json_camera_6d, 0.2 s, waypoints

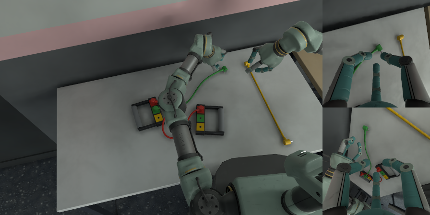R 374 -167 1018, -30 26 92, 16 96 -22, 35, tips 0 -25 147, 22 13 147, -22 13 146. L 270 -222 1200, 45 11 88, 77 -55 -32, 25, tips 0 20 146, 17 -10 147, -18 -10 146. Base. Camera 1044, -7 -50 -86
{"right": {"position": [0.374, -0.167, 1.018], "rotation": [0.940, -0.086, 0.329, 0.165, 0.962, -0.218], "gripper": 0.035, "thumb": [0.000, -0.025, 0.147], "index": [0.022, 0.013, 0.147], "middle": [-0.022, 0.013, 0.146]}, "left": {"position": [0.270, -0.222, 1.200], "rotation": [-0.450, -0.827, 0.338, 0.769, -0.551, -0.324], "gripper": 0.025, "thumb": [0.000, 0.020, 0.146], "index": [0.017, -0.010, 0.147], "middle": [-0.018, -0.010, 0.146]}, "base": [0.000, 0.000, 0.000]}

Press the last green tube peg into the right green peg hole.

{"right": {"position": [0.372, -0.167, 1.018], "rotation": [0.939, -0.087, 0.332, 0.165, 0.962, -0.216], "gripper": 0.034, "thumb": [0.000, -0.026, 0.147], "index": [0.022, 0.013, 0.147], "middle": [-0.022, 0.012, 0.146]}, "left": {"position": [0.293, -0.203, 1.233], "rotation": [-0.450, -0.825, 0.340, 0.765, -0.553, -0.329], "gripper": 0.025, "thumb": [0.000, 0.020, 0.146], "index": [0.018, -0.010, 0.146], "middle": [-0.018, -0.010, 0.146]}, "base": [0.000, 0.000, 0.000]}
